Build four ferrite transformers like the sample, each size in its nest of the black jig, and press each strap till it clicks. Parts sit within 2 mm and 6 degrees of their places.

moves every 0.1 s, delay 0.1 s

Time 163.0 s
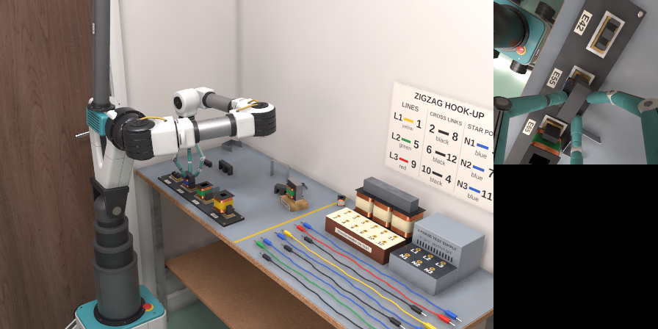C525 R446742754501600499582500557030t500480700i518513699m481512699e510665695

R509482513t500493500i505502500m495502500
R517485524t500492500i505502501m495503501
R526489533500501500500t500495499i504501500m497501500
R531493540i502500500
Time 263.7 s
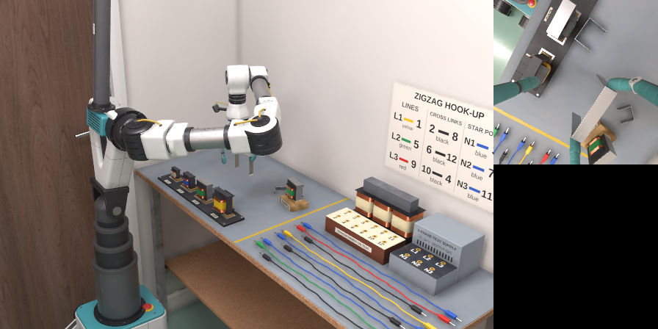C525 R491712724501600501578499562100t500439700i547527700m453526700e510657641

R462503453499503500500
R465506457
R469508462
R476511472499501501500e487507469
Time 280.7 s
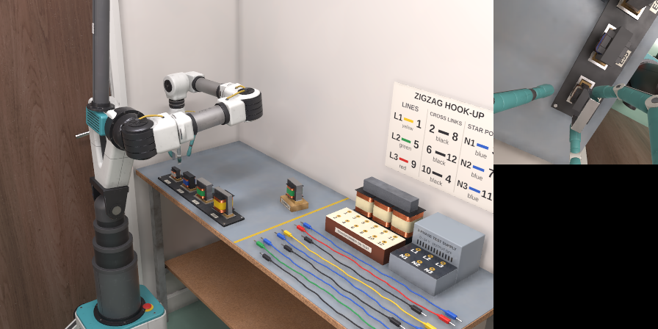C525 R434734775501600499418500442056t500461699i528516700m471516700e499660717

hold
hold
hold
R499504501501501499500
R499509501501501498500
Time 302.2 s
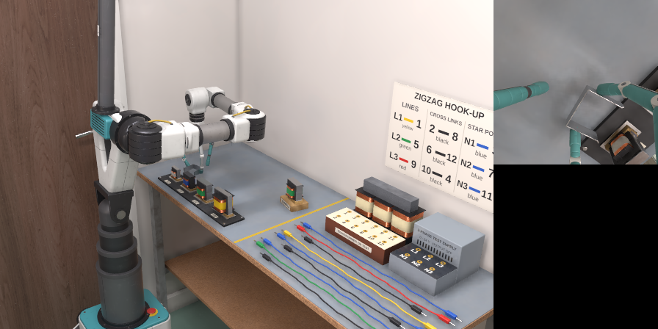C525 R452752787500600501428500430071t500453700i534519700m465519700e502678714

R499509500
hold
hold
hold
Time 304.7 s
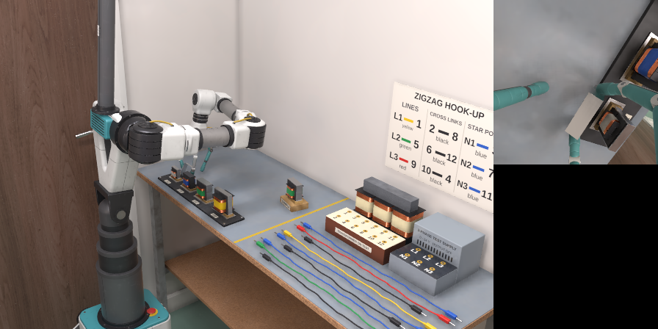C525 R445752782479597487421475445070t500453700i534518699m465518700e502685713

hold
R496499499
R498492500500500500500
R498484500501500499500
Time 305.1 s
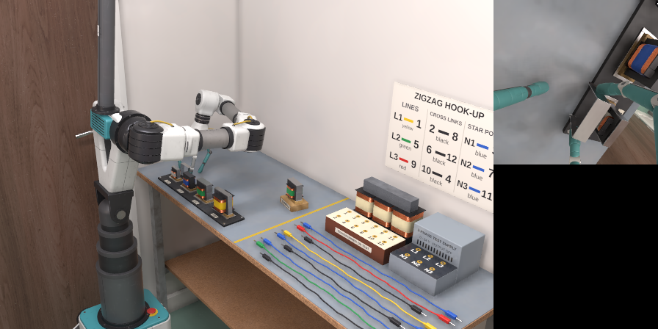C525 R443752781475596484422471445070t500453700i534518700m465518700e502687713

R499473499502500498500
R498465498502500496500
R498459497503500495500
R498457495504500494500
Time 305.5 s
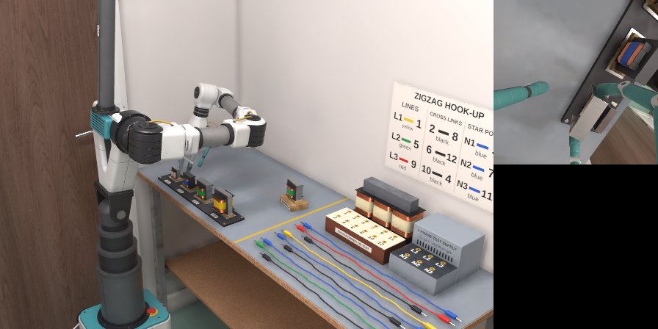C525 R444742781478597487421475444070t500453700i534518700m465518700e502680713

R499455488506500492500
R501455480507500491500
R504466464507500490500
R506481450507500489500
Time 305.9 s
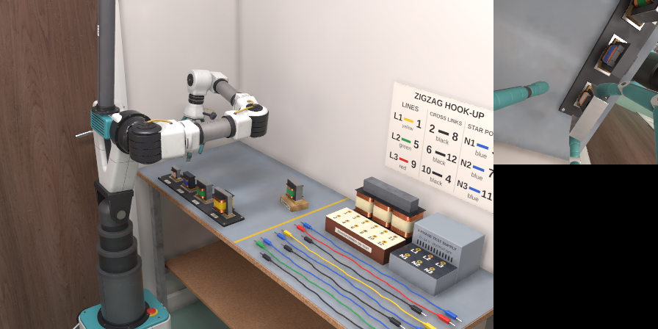C525 R445728775488599494419487443070t500453700i534518700m465518700e506670709

R508494445506500490500
R508500449505500492500
R505506462503500495500
R503509476
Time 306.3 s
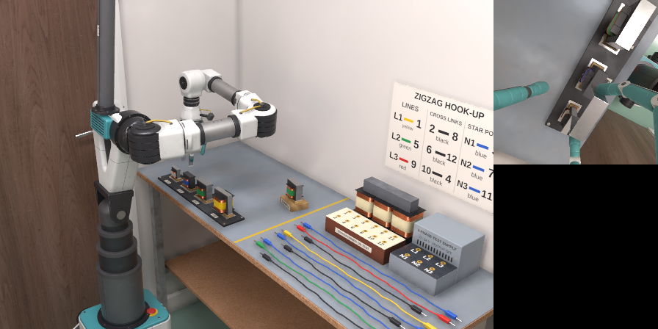C525 R448727760497600501418498443070t500453700i534518700m465518700e511667699

R501508488
hold
hold
R498500500
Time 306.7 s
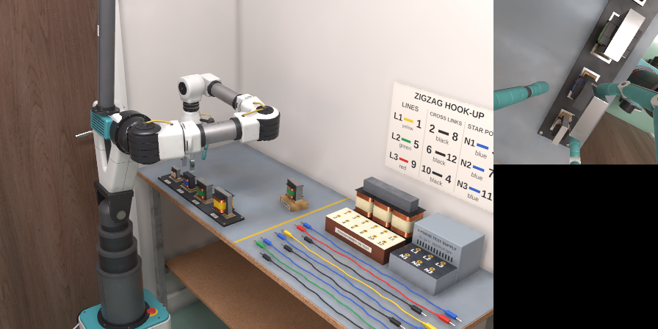C525 R449729756498600501418500443070t500453700i534518700m465518700e513668694

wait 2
R498504500501501498500
R498508499502501497500
R498512499503502496500
R498513499503502496500
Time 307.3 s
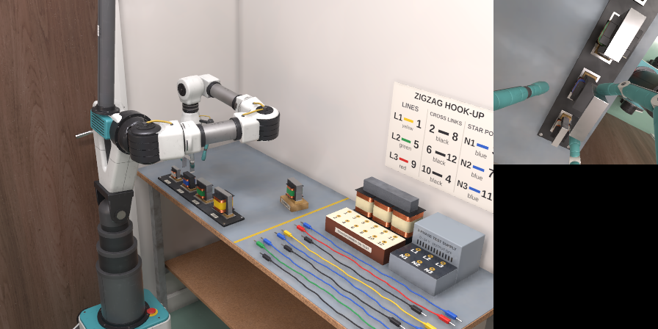C525 R449731756500600502418501443070t500453700i534518700m465518700e513669694

R498512500
R498509500
R498508500
R499507500500500499500
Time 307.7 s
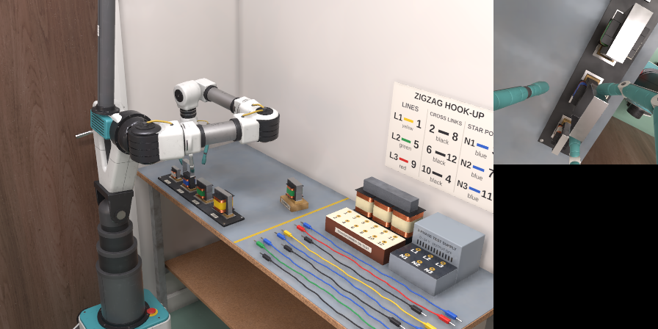C525 R449735756503600505417505445070t500453700i534518700m465518700e513670695

R499510500
R499512500
R498515500
R498515500
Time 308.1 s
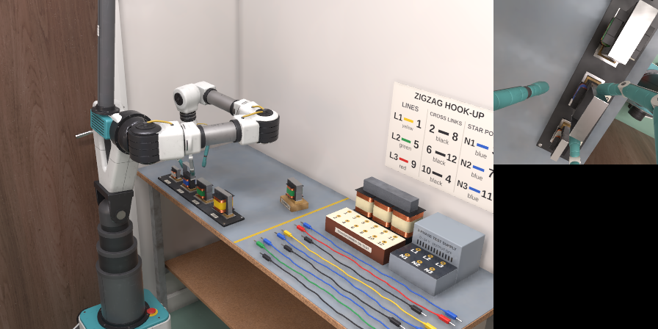C525 R449738756504600505417506445070t500453700i534518700m465518700e513671695

R499516500
R499515500
R499512500
R499509500
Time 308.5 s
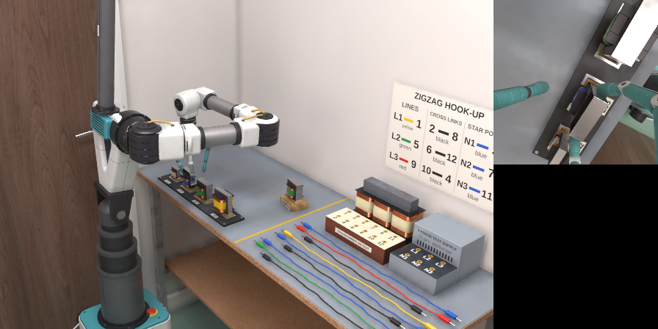C525 R449744756504600505417506445070t500453700i534518700m465518700e513675695

R499507501
R499505501
R499503500
R498501500
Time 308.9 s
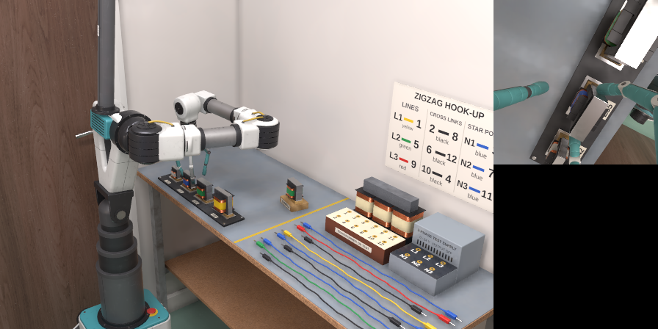C525 R449747756504600505417506445070t500453700i534518700m465518700e513676695

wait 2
Ri498500500m502500500
R499498500i500501500m499500500
Rt500499500i501501500m499501500
R499496500t500498500i502501500m499501500
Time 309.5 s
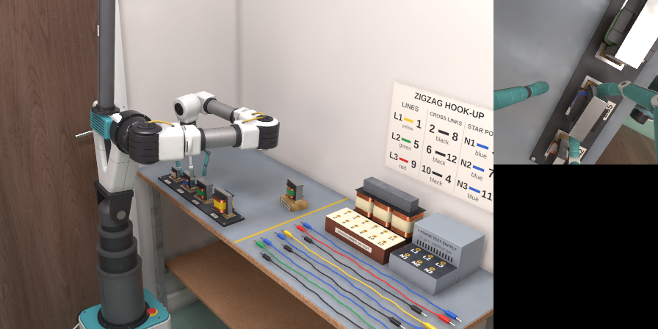C525 R449747756504600505417506445071t500453700i534519700m464518700e513677695

R499490500t500497500i502501500m498502500
R499483501t500498500i502501500
R498475501t500501500i503502500m497502500
R498472500t500503500i504503500m497503500
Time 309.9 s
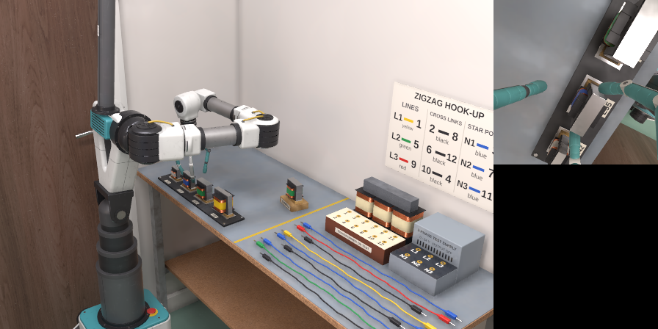C525 R449744756504600505417506445076t500451700i537520700m462520700e513675695

R498476499
R499483499
hold
hold
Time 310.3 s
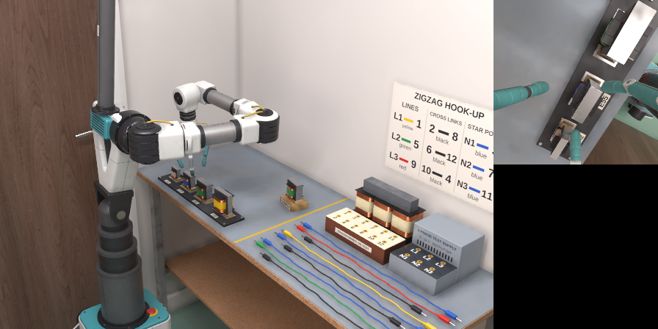C525 R449737756504600505417506445080t500453700i540522700m460523700e513671695

hold
hold
R497495502t500503500i497499500m503499499
R494492505499500500500t500505500i495498500m505498499
R487490512499499501500t500505500
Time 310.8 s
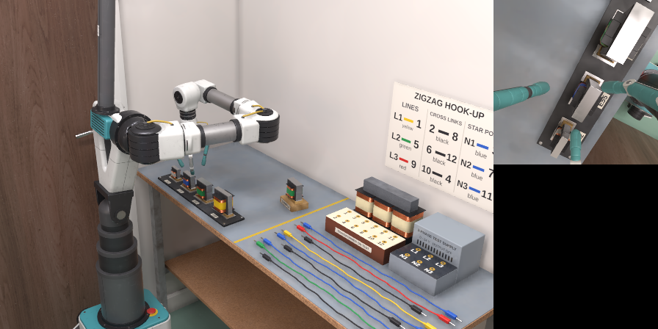C525 R449736756504600505417506445076t500455700i538522700m462522699e513671695

R480492518t500505500i496497500m504498500
R473494525498498501500t500505500i496497500m504498500
R468497530498498501500t500505500i496497500m504498500
R466501532497498502500t500505500i495498500m504497500
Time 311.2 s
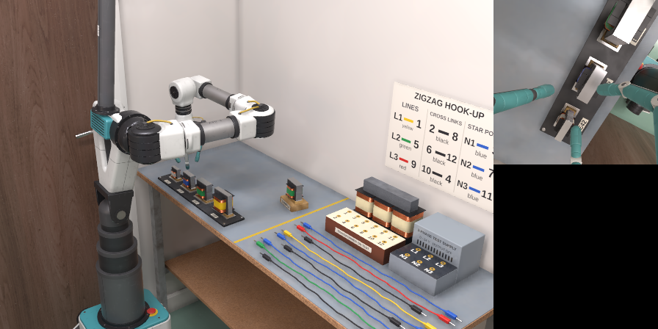C525 R443733762503600503418504443063t500462700i533519700m467519699e509669702

R466506531498498502500t500505500i495498500m504497500
R471512526498498502500t500505500i495498500m504498500
R478517520t500505500i495497500m504498500
R486518513t500505500i495497500m504498500
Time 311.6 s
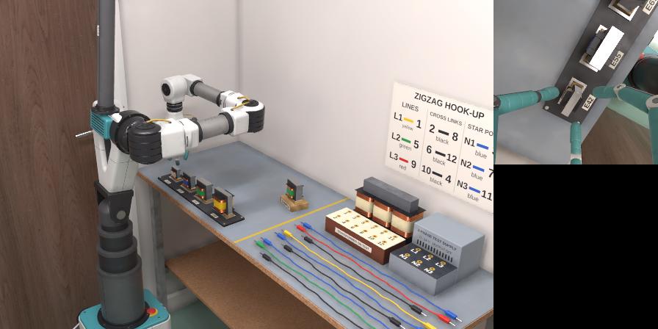C525 R432736771501600500419500441051t500469700i527516700m472517699e502670715

R493516506t500505500i495497500m504498500
R497511502t500505500i496497500m504498500
Rt500505500i496497500m504498500
Rt500505500i495497500m504498500
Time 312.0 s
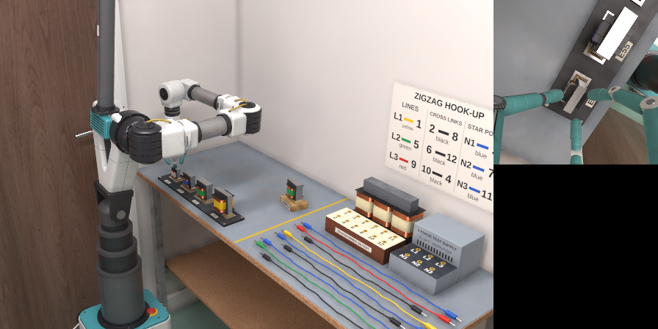C525 R430741773500600500419500441037t500476700i521512700m477514699e499673719

Rt500505500i495498500m504498500
Rt500505500i495498500m503498500
Rt500505500i495497500m503498500
Rt500505500i496497500m503498500
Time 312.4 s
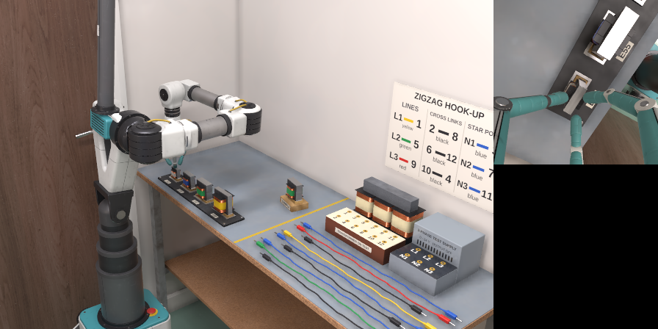C525 R430741773500600500419500441023t500483700i514508700m482511699e499674718

Rt500505500i496497500m503498500
Rt500505500i496497500m503498500
Rt500505500i495497500m503498500
Rt500505500i495498500m503498500
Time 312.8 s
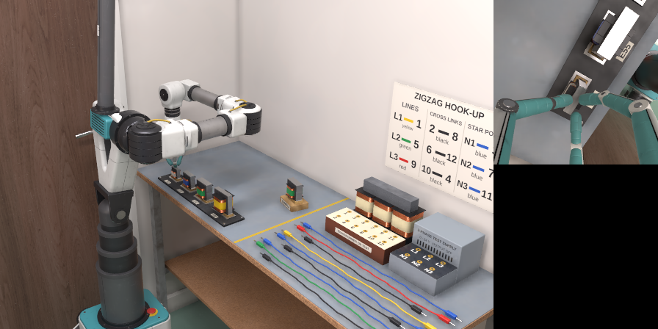C525 R430741773500600500419500441013t500489700i509505700m485509699e499674718

Rt500505500i495498500m503498500
Rt500505500i495497500m503498500
R498499501t500504500m503498501
R498500501500499500500m503498500
R498502501m504498500
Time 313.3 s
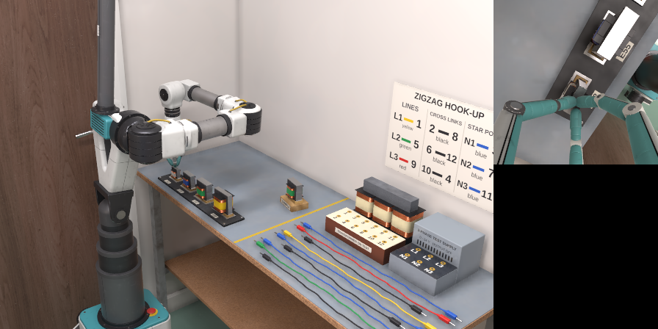C525 R430741773500600500419500441002t500495700i504504701m490506699e499674718

R498503501m505497500
R498505501
R498506500m505497500
R498507500t500506498i493495497m505497498
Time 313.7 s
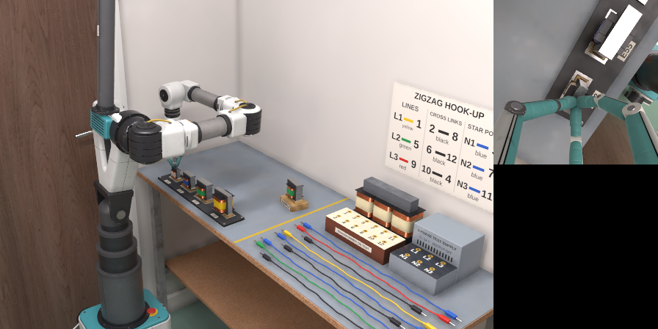C525 R430742774500600500420500441000t500495700i505504701m493504700e499674719

R499508500t500507498i492495497m506497497
R499511500t500511496i488492495m510494495
R499513500t500514494i483490492m515492493
R499516500
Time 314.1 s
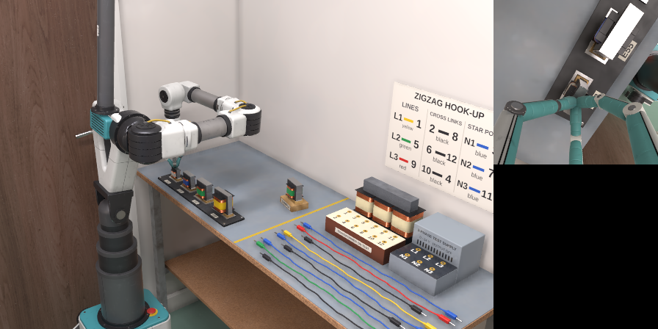C525 R430743774500600500420500440000t500496700i504504700m494503700e499675719

R499517500t500513495m514492494
R499518500
hold
hold
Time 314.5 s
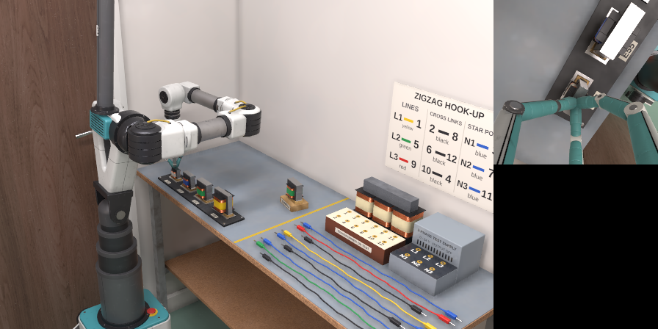C525 R430743774500600501420501441000t500496699i504503699m495503699e499675719

R498513500
R498508500
R498503500
R498498500
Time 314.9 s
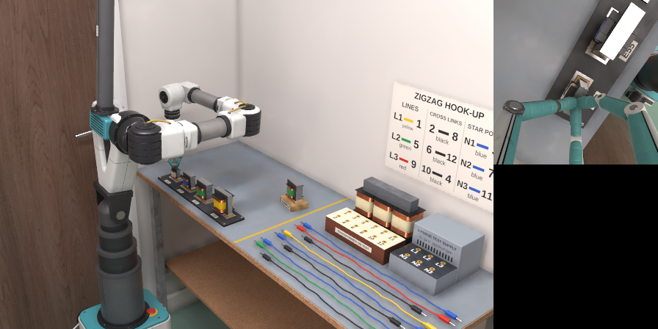C525 R430743774500600501420500441000t500496699i504504699m495503699e499675719

R498495500
R498492500
hold
hold
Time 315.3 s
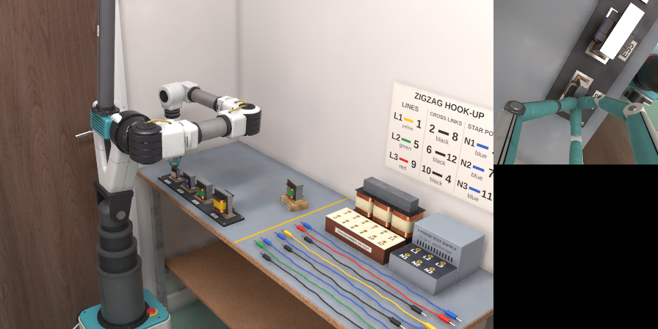C525 R430742774500600500420500440000t500497699i503504699m495503699e499674719

hold
hold
R502491496
R506485490
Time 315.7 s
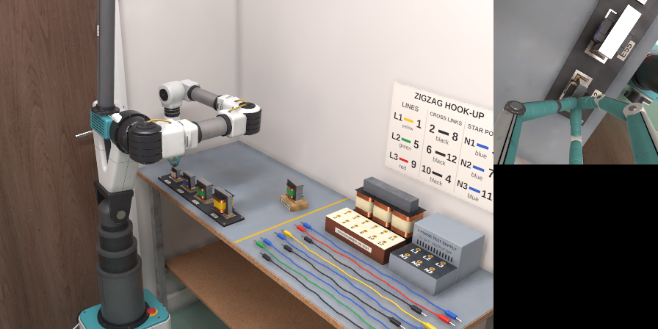C525 R430741774500600500420500440000t500497699i503504700m495503699e499674719

R515482478t500509497i489491495m510494496
R523485467t500505499i494495498m505497498
R530491458500501500500
R532498456t500505498
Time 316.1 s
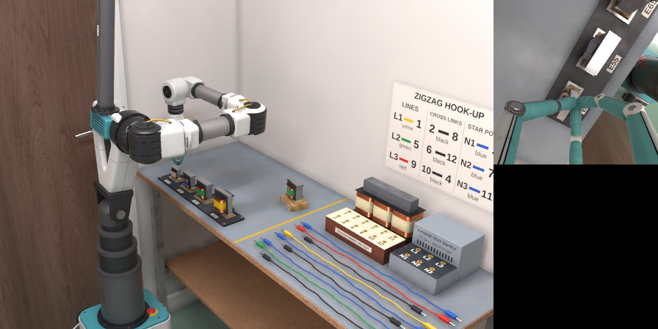C525 R437736765500600501419500441000t500496700i504504700m494503699e506671709

R527504462m505497498
R519508471
R510509483
R504508493t500505498
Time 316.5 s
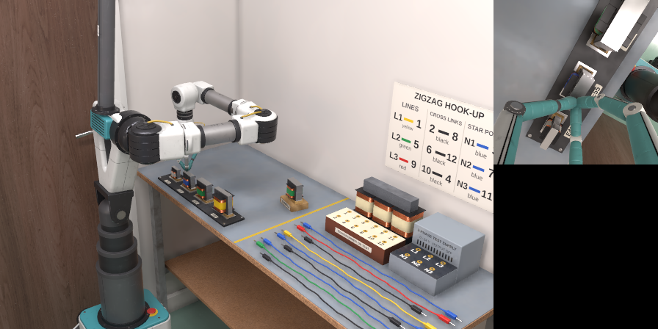C525 R444737754500600501419500441000t500496700i504504700m494504699e511672698

R501507499
R499507500i493496497
R499508500
R499510500t500505498i494496498
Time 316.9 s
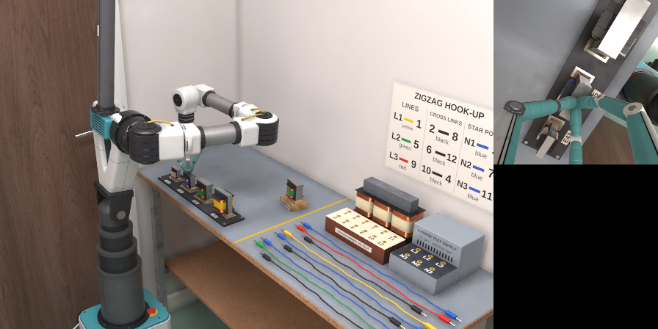C525 R445739753500600500419500441000t500496700i504504700m494503699e512674696

R499512501500500500500t500509497i489493496m510495496
R499515501t500512495i485490493m514492494
R499516500i485490494
R499517500t500512496
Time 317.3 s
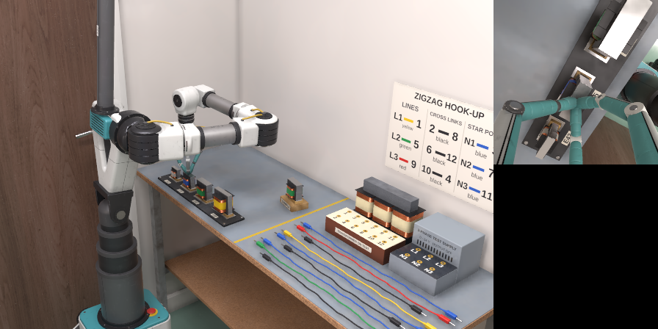C525 R445740753500600501419501441000t500496698i504504698m495503698e512674696

R499517500
hold
R499512500
R499507500
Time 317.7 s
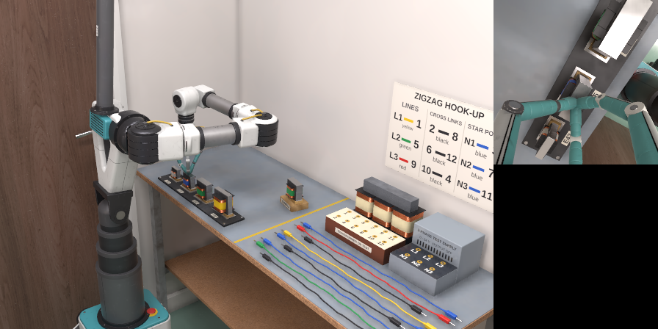C525 R445740753500600501419501441000t500496698i504504698m495503698e512674696

R499502500
R498497500
R498494500t500513496i484489494
R498492500
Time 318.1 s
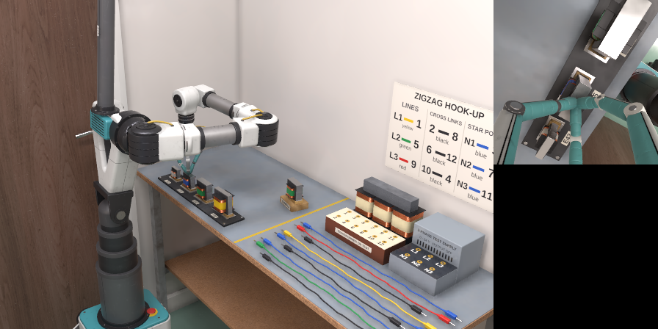C525 R445740753500600500419500441000t500496699i503504700m494503699e512674696

R498492500m514492494
hold
hold
hold
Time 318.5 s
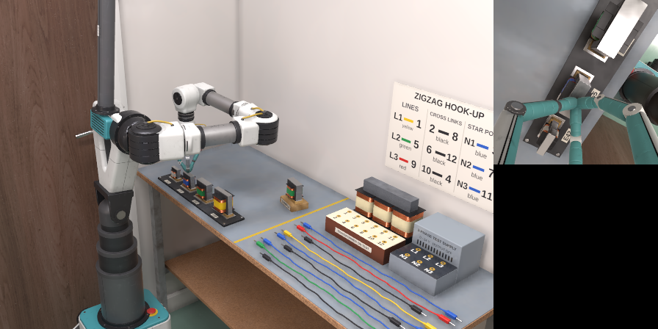C525 R445738753500600500419500441000t500497699i503504700m494503699e512673696

hold
R502493496t500509497i489491495m510494496
R507487489t500505498i494495497m505497498
R517485476t500505498
R526488464t500505498
